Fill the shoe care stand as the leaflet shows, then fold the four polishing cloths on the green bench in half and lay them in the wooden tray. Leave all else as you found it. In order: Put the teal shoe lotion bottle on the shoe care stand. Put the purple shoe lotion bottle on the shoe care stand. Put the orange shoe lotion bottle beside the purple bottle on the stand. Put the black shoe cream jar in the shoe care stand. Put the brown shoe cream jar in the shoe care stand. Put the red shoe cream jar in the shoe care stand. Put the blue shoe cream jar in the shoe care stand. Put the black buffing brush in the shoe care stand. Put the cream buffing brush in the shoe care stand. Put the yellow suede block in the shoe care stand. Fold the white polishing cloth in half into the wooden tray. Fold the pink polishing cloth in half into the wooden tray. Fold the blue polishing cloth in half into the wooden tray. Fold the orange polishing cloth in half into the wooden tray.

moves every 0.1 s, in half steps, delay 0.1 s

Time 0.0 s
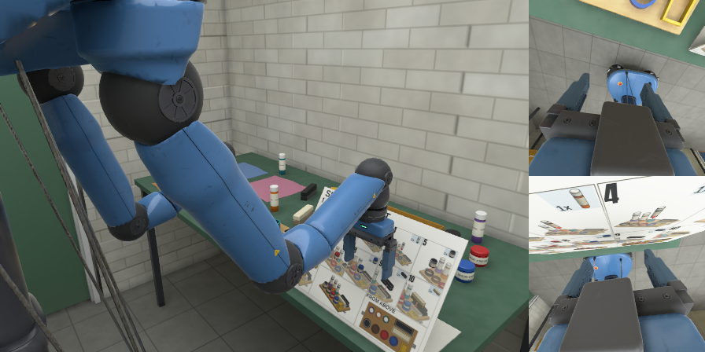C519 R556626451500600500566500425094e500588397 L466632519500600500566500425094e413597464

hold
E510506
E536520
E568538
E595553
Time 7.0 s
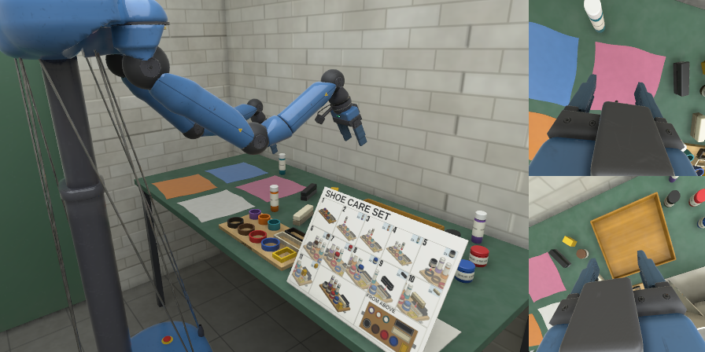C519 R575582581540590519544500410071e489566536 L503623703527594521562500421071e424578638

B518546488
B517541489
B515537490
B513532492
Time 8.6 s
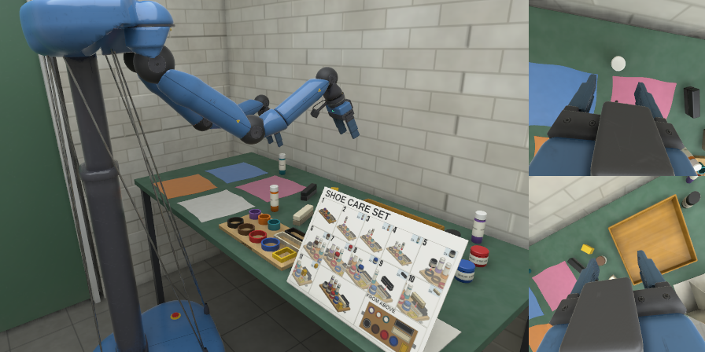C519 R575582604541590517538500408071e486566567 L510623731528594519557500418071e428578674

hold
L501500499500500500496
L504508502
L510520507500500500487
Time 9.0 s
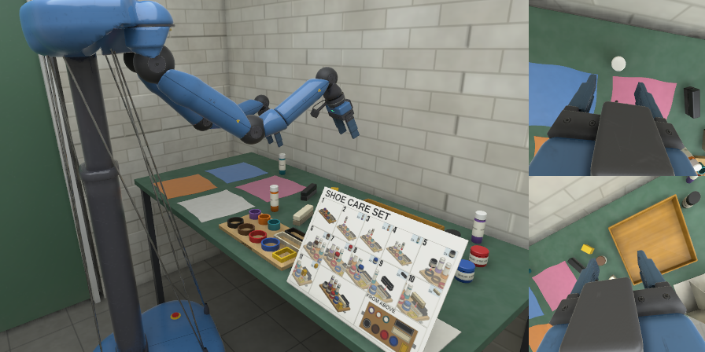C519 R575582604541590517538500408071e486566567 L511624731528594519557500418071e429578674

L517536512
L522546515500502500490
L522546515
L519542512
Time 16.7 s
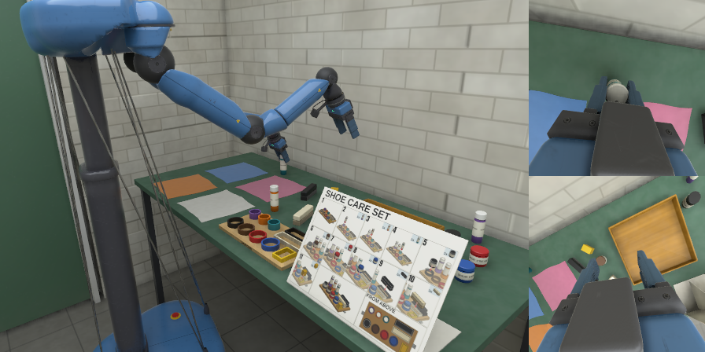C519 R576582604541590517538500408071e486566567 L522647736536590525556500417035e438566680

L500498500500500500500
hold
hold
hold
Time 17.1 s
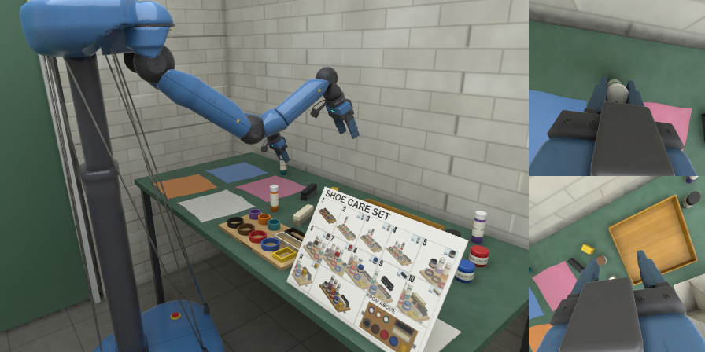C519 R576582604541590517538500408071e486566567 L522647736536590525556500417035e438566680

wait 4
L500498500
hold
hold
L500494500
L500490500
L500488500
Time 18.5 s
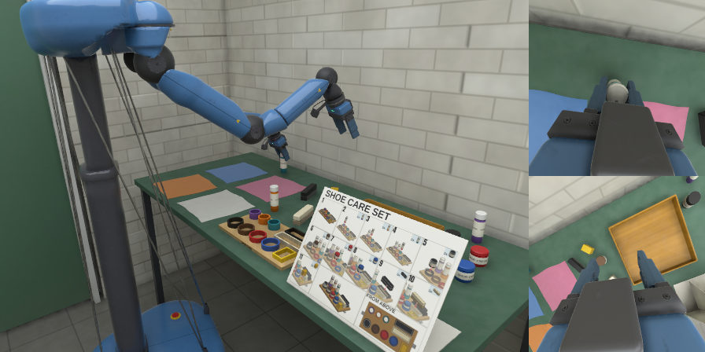C519 R575582604541590517538500408071e486566567 L522644736536590525556500417035e437568679

L500496500
hold
hold
L496488498
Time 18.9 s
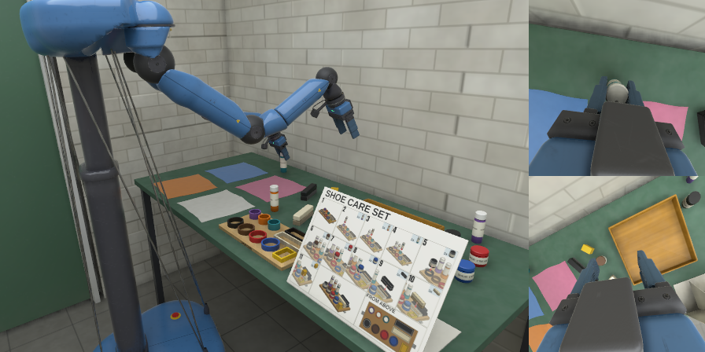C519 R576582604541590517538500408071e486566567 L522644736536590525556500417035e437568679

L493476496
L490468493
L488464490
L482464481
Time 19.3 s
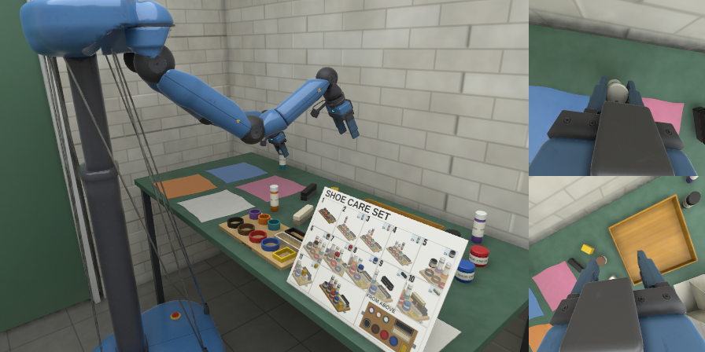C519 R576582604541590517538500408071e486566567 L520638735536590525556500417035e433573676

L474470472500502500500
L464480459500504500500
L456486448500506500500
L451490442
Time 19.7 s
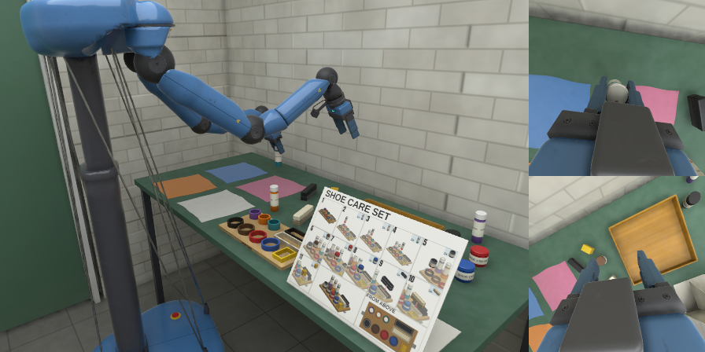C519 R576582604541590517538500408071e486566567 L512633726537590524554500416035e424583669

L449490440500504500500
L449492440500506500500
L451492439499506501500
L451492439499506501500
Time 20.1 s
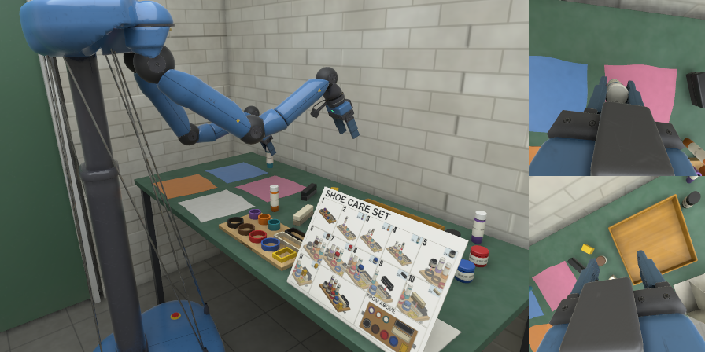C519 R575582604541590517538500408071e486566567 L501630713538590522551500414035e412592660

L449492440
L451492442500504500500
L454492445500506500500
L462494454
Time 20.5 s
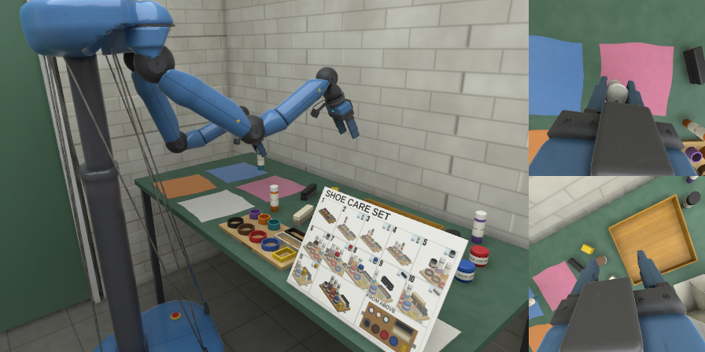C519 R575582604541590517538500408071e486566567 L490628701539590521547500412035e400597651

L471496464500502500500
L482498478500502500500
L490500490
hold
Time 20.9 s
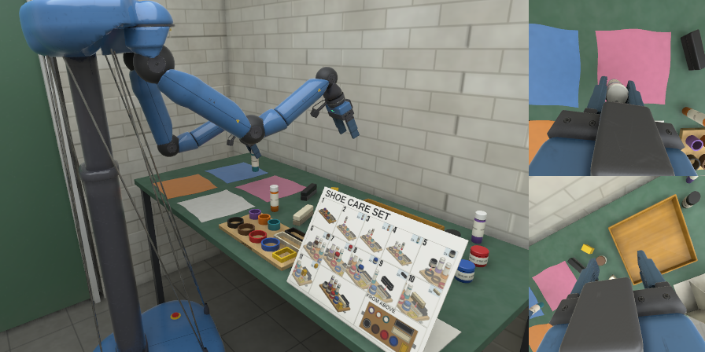C519 R575582604541590517538500408071e486566567 L486628695539590521546500411035e395599648

hold
hold
B500499501
B499496504
B497492509
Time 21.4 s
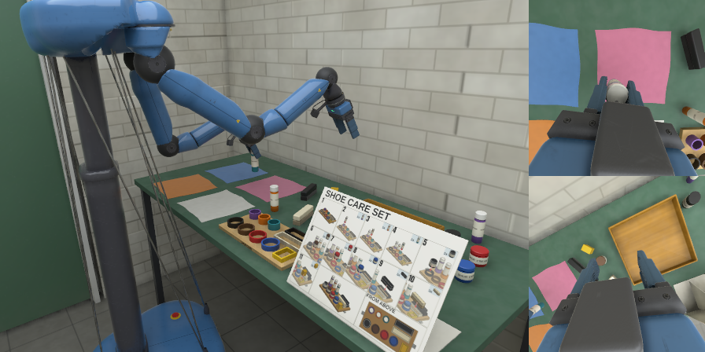C519 R575582604541590517538500408071e486566567 L486628695539590521546500411035e395599648

B495487514
B494483518
B493479522
B492475526
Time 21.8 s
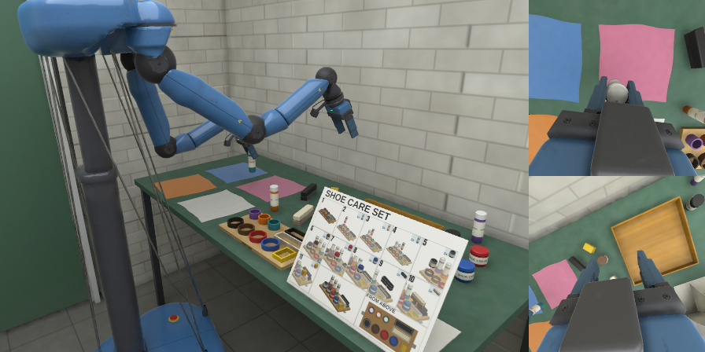C519 R575582607540590519543500409071e487566565 L481628694538590522551500414035e392599641

B491471531
B490467535
B489464539
B489461542
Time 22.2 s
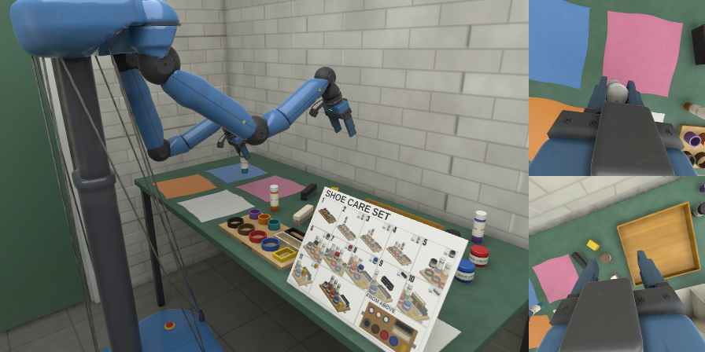C519 R573582612538590522551500414071e490566562 L471628689536590526559500419035e387599627

B488458545
B486454548
B486452550
B486450553
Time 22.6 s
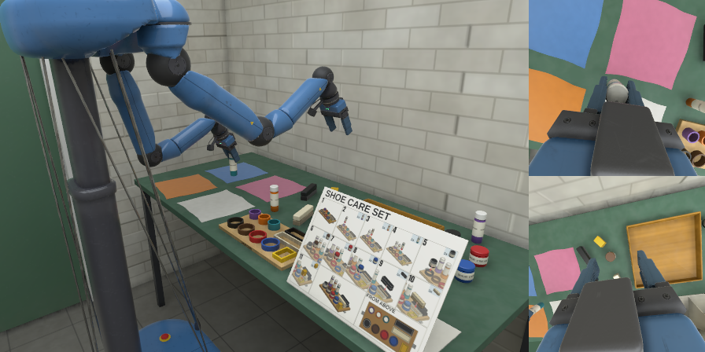C519 R570582618535590527561500421071e493566559 L459628682532590530568500427035e384599612

B485448555
B484447557
B484446558
B485445558
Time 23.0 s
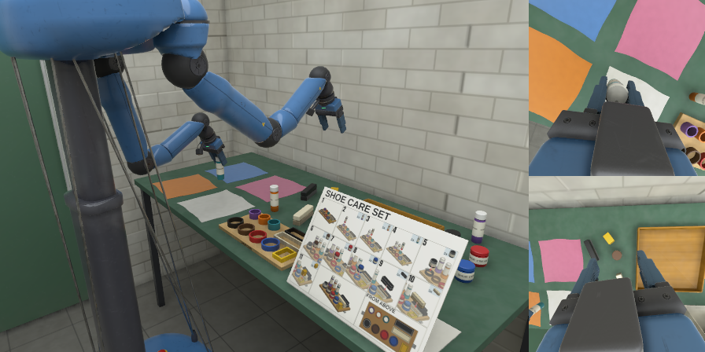C519 R564582626530590532574500433071e499566554 L444628670527590535580500439035e383599589

B484443559
B484444560
B484444559
B485445558
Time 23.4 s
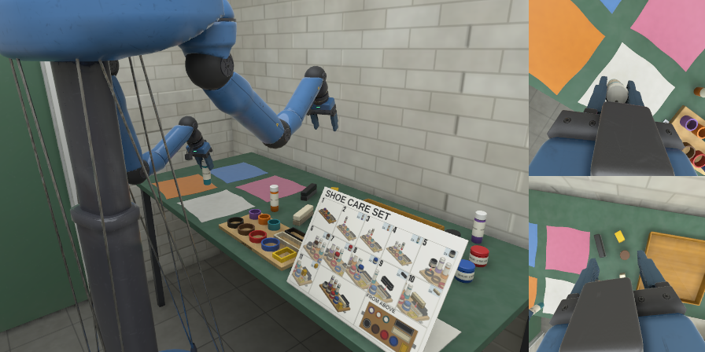C519 R556582634523590538586500449071e508566550 L430628653519590540590500457035e387599558

B484445558
B485447557
B485448555
B486450553
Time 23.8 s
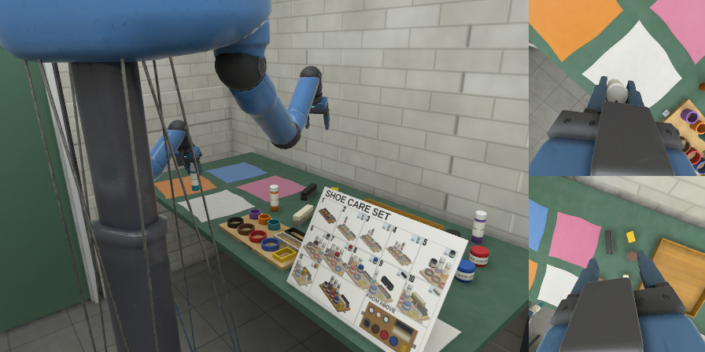C519 R548582639516590541594500465071e515566549 L420628636511590543596500474035e394599535

B486453550
B487455548
B487457545
B488461542
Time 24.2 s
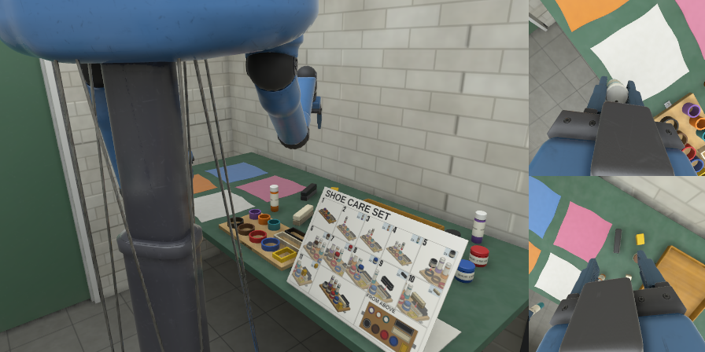C519 R541582643509590543598500480071e522566548 L415628620505590544599500489035e404599516

B489465538
B490468535
B491471531
B492475527
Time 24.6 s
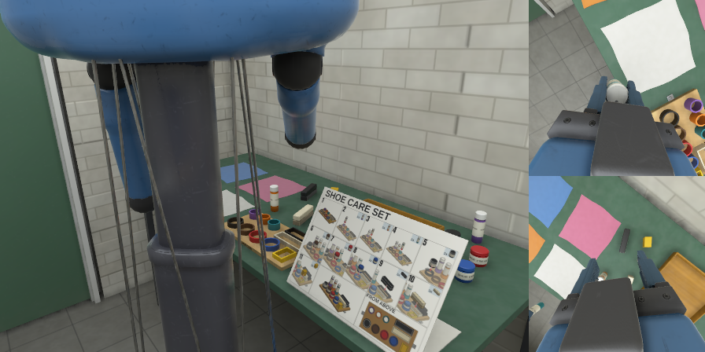C519 R534582645504590544600500491071e526566548 L412628607500590544600500500035e413599504

B493479522
B494483518
B496487513
B497492509
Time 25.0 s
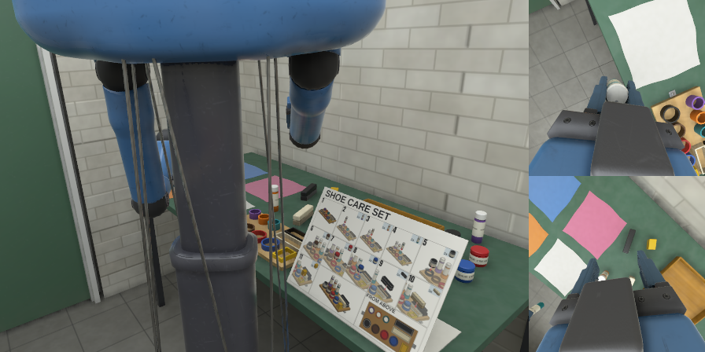C519 R531582645501590544600500497071e529566549 L411628600497590544600500507035e418599498

hold
hold
hold
hold
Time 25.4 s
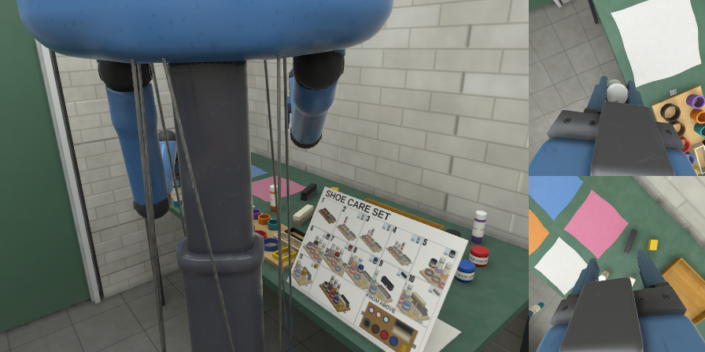C519 R530582645501590544600500498071e529566549 L411628599496590544600500508035e419599497

hold
hold
E496500
E478498
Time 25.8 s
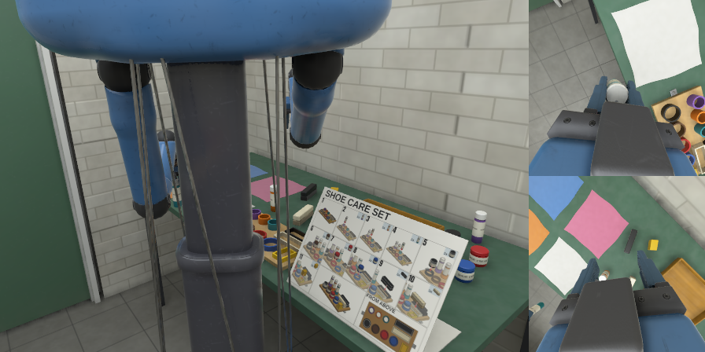C519 R530582646501590544600500498071e529566549 L411628599496590544600500508035e418599497

E449495
E415492
E387489
E369487
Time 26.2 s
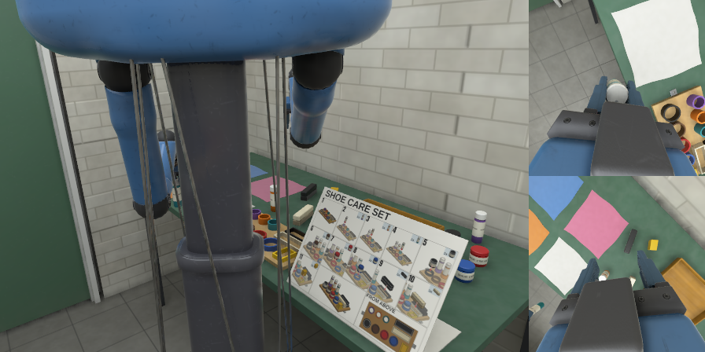C519 R530582646501590544600500499071e529566549 L411628599496590544600500508035e418599497

E366486
E377487
E401490
E436493
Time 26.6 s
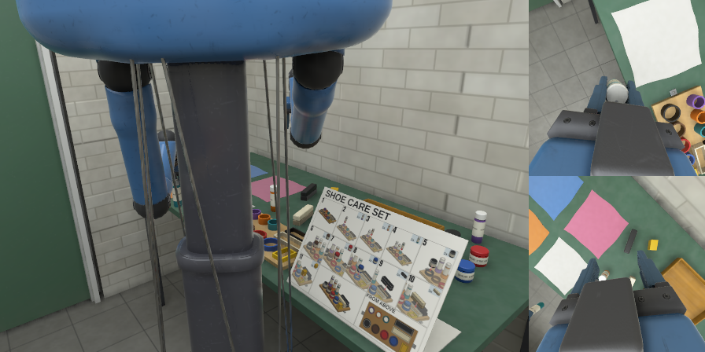C519 R530582646501590544600500498071e529566549 L411628599496590544600500508035e418599497

hold
hold
hold
hold
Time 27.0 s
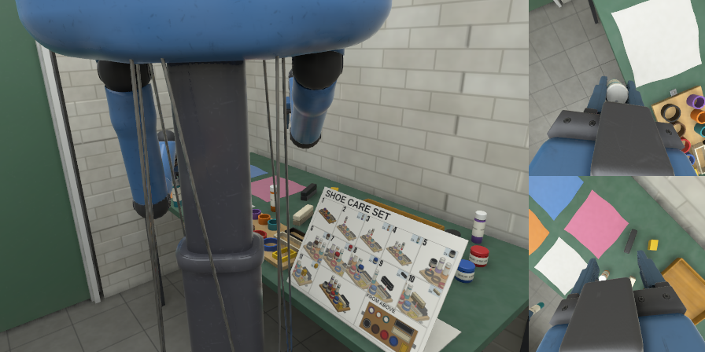C519 R530582646501590544600500498071e529566549 L411628599496590544600500508035e418599497

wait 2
R508500497500502500500
R517502497
R533508493498506501500
R551512491498510501500
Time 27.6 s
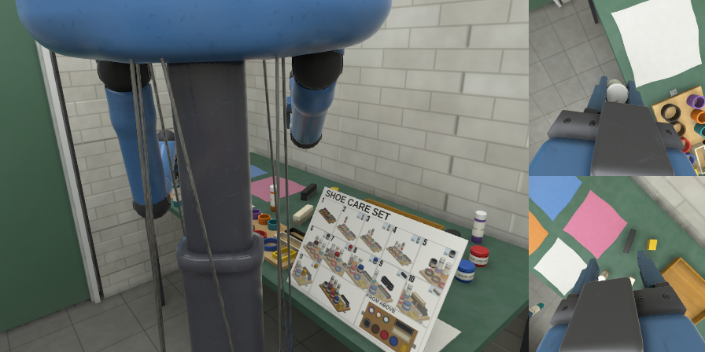C519 R533583645501590544600500497071e530567548 L411628599496590544600500508035e418599497

R571514486497512499500
R585518485497514499500
R594520484497516502500
R595520483497516502500
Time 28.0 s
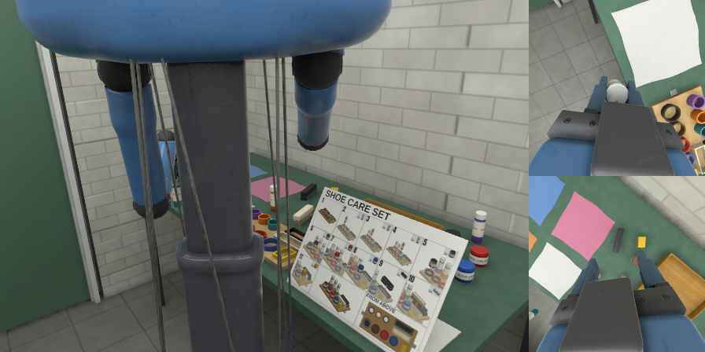C519 R546586643505591542599500489071e536568547 L411628599496590544600500508035e418599497

R596518480497516499500
R597520477497518499500
R595520474496518500500
R592520470496516500500
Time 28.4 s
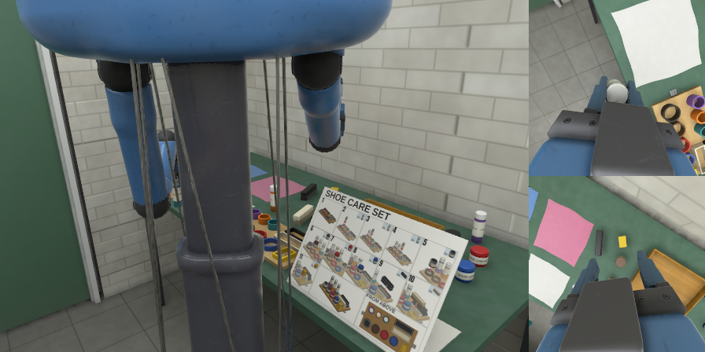C519 R570591638510592538597501474071e547569544 L411628599496590544600500508035e418599497

R590518467497516499500
R590520463497518499500
R589520458497518502500
R587520455497518502500
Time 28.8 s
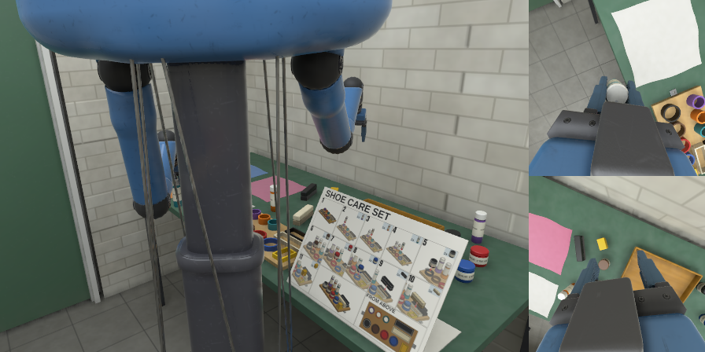C519 R590595630514593534593500462071e555570540 L411628599496590544600500508035e418599497

R585520451498518501500
R583518448498518501500
R582518446497518499500
R578518444496516500500
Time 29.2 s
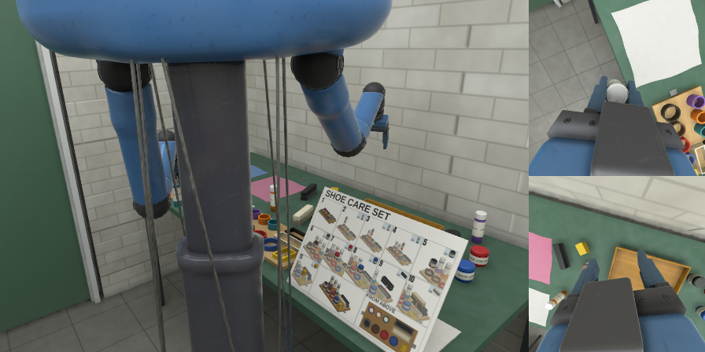C519 R609600619517594531586501450071e562571535 L411628599496590544600500508035e418599497

R576518441497516502500
R576518436498518501500
R575520434498518501500
R572520434497518502497
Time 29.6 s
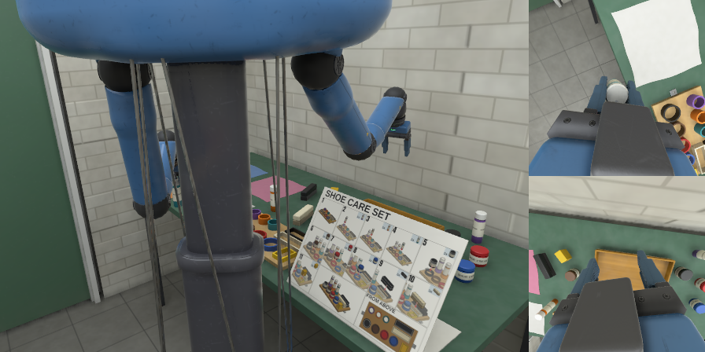C519 R624604607519594527580501440071e567572530 L411628599496590544600500508035e418599497

R570518430497518502497
R567518430497518499500
R566518428499518498500
R564518425500520500500
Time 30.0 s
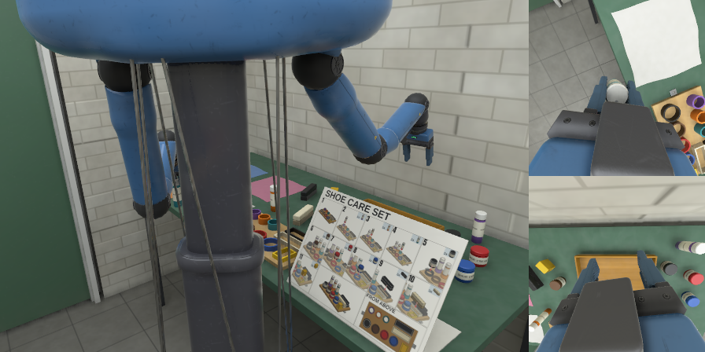C519 R640608592521595522571500430071e573573524 L411628599496590544600500508035e418599497

R560520422500520500496
R557520422500518500493
R556518420500518500500
R555518418499520498497
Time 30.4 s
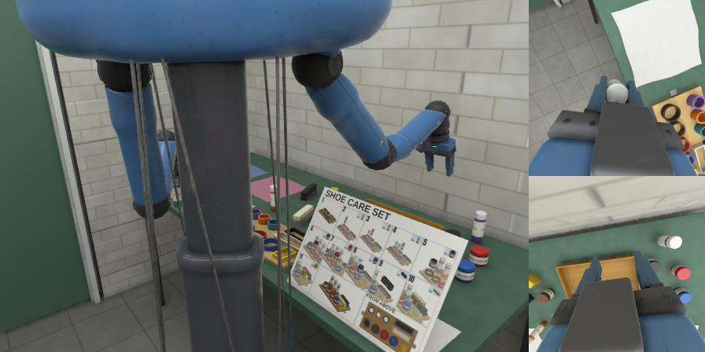C519 R653613575524595519560500420061e578575516 L411628599496590544600500508035e418599497

R552520418499520498500
R550522421500520500500
R543524433500516500500
R534526445500514500500
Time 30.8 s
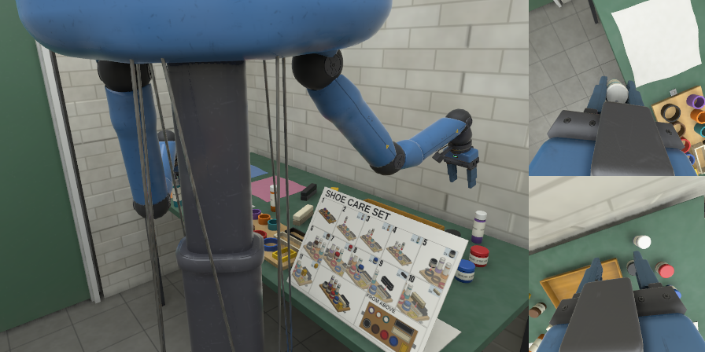C519 R665617558527595515548500412058e581576509 L411628599496590544600500508035e418599497

R526532458
R519538467
R513542475
R508542483
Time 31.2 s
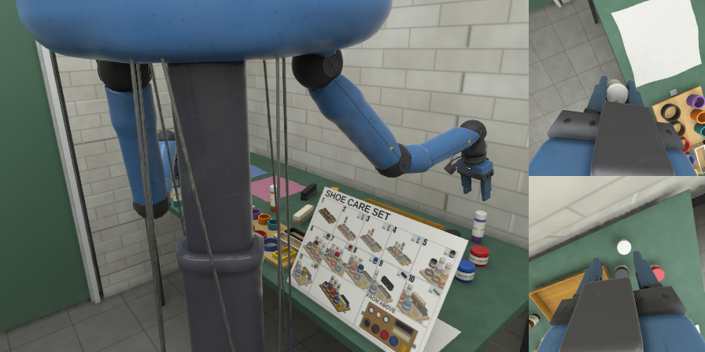C519 R671624548528595513542500409058e583576505 L411628599496590544600500508035e418599497

R507534489
R505522492
R501510494
hold
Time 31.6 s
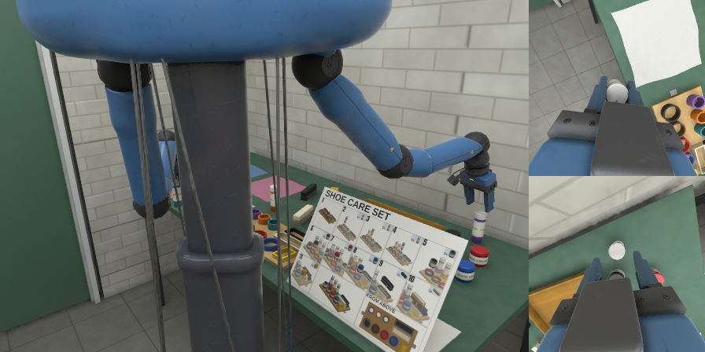C519 R673632545528595513542500409058e584577503 L411628599496590544600500508035e418599497

R500498500
hold
hold
hold
R503508501500500500497
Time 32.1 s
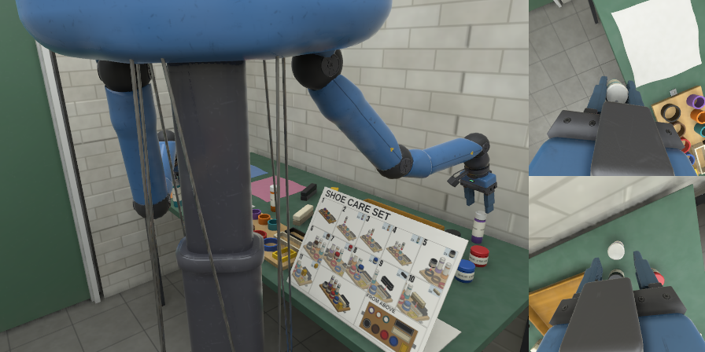C519 R673632545528595513542500409058e584577503 L411628599496590544600500508035e418599497

R507518503
R509524504
R510528505500500500495
R510532505
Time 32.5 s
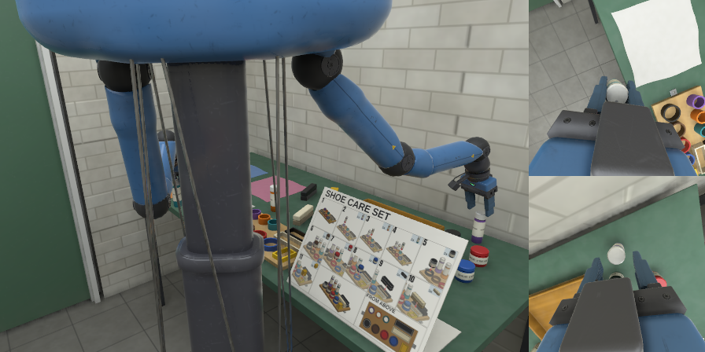C519 R674637545528595513542500409053e585575504 L411628599496590544600500508035e418599497

R510530505
R508530505
R509528506
R508524505
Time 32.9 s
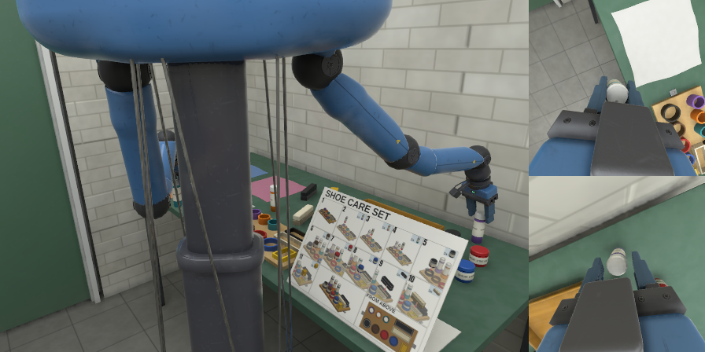C519 R676644547528595513542500409053e589571506 L411628599496590544600500508035e418599497

R507516503
R504508500
R502502499
hold
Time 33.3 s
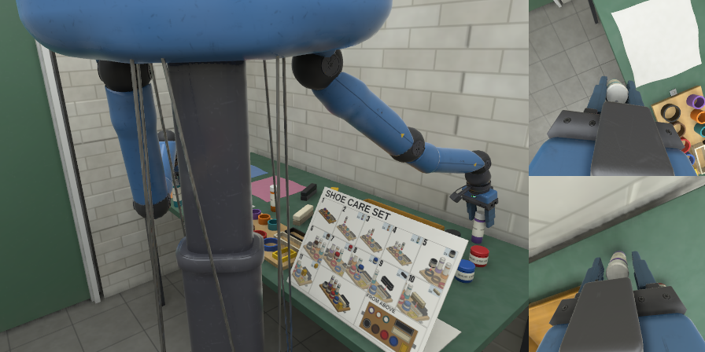C519 R678647547528595513542500409053e592566507 L411628599496590544600500508035e418599497

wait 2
R500500500500500500460
R500500500500500500460
R500498500500500500460
hold
R500500500500500500462
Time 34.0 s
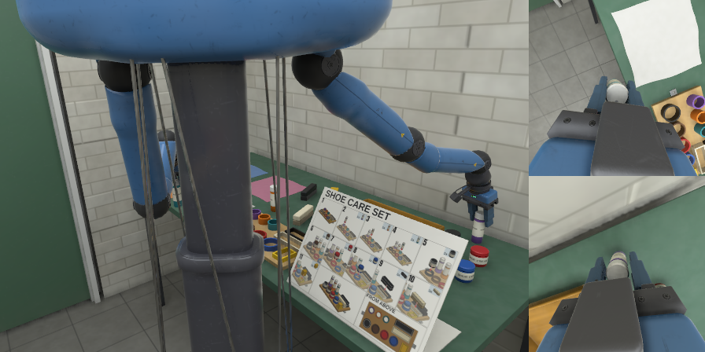C519 R678647547528595513542500409038e592566507 L411628599496590544600500508035e418599497

hold
hold
hold
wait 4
R499496498 L500494500
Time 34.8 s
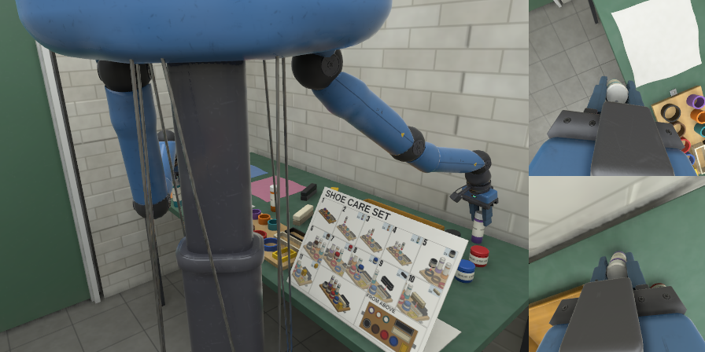C519 R678647547528595513542500409033e593566507 L411628599496590544600500508035e418599497

R499484498e497488499 L500482500e500484500
R500466500e500466500 L500466500e500466500
R500450500e497460499 L499454498e500456500
R499444498e493466497 L499446498e499458503
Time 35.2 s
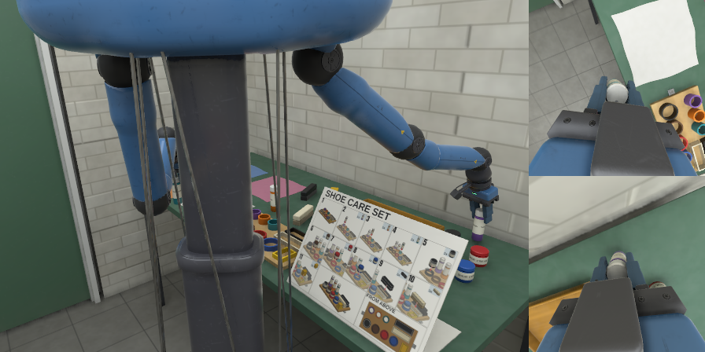C519 R678642547528595513542500409033e592561507 L411623599496590544600500508035e418593498

R499452498e497464499 L499452498e499460503
R499460498e500462500 L500460500e500460500
R500460500e500460500 L500462500e500460500
R500464500e501456502 L500464500e499460498
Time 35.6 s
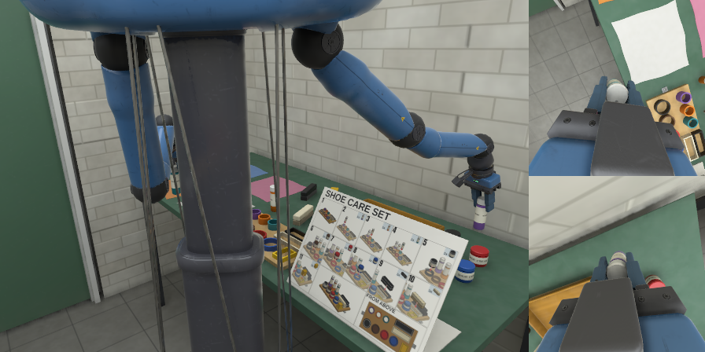C519 R678632547528595513542500409033e591553507 L411613599496590544600500508035e418584498

R500476500e505454504 L500476500e500464496
hold
L499498498
hold
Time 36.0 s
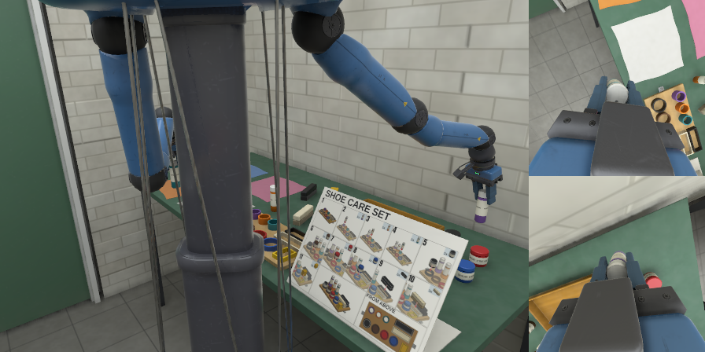C519 R677628547528595513542500409033e592547507 L411609599496590544600500508035e419579497

hold
hold
R493496504
R486494511500498500500
